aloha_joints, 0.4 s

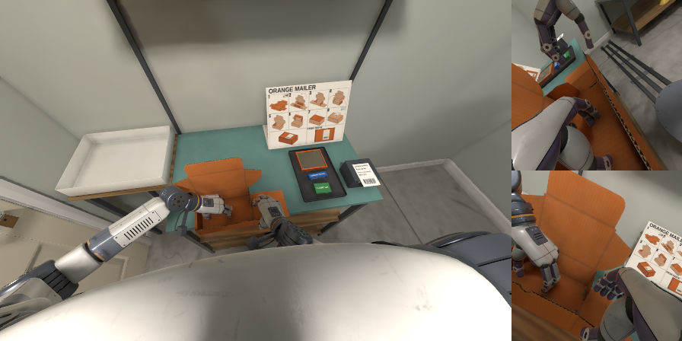R joints -16 29 -48 133 -28 -61 63, 318 -50 952, 20 26 -95, 98 3 21, 60, tips 15 9 124, 21 84 126, 4 84 125, -12 84 122, -27 87 109. L joints 19 43 -55 105 67 -53 -50, 364 111 867, 1 0 -100, -3 100 0, 58, tips 16 -11 124, 24 -87 125, 6 -81 124, -10 -40 65, -22 -40 59. Torso joints 870. Base. Head -9 57. Camera 117 -11 1568, 53 -8 -84, -15 -99 0
[0.329, 0.756, -0.968, 1.828, 1.176, -0.929, -0.866, 0.61, 0.016, -0.011, 0.124, 0.024, -0.087, 0.125, 0.006, -0.081, 0.124, -0.010, -0.040, 0.065, -0.022, -0.040, 0.059, -0.288, 0.512, -0.841, 2.315, -0.485, -1.056, 1.101, 0.63, 0.015, 0.009, 0.124, 0.021, 0.084, 0.126, 0.004, 0.084, 0.125, -0.012, 0.084, 0.122, -0.027, 0.087, 0.109, 0.870, 0.000, 0.000, 0.000, -0.151, 1.001]

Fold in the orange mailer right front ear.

[0.322, 0.752, -0.973, 1.801, 1.183, -0.920, -0.890, 0.61, 0.015, -0.011, 0.125, 0.024, -0.084, 0.125, 0.006, -0.083, 0.125, -0.010, -0.040, 0.065, -0.021, -0.040, 0.059, -0.644, 0.675, -0.735, 2.291, -0.912, -0.672, 1.502, 0.63, 0.015, 0.010, 0.124, 0.021, 0.084, 0.125, 0.004, 0.085, 0.125, -0.012, 0.084, 0.122, -0.027, 0.086, 0.109, 0.870, 0.000, 0.000, 0.000, -0.150, 1.000]
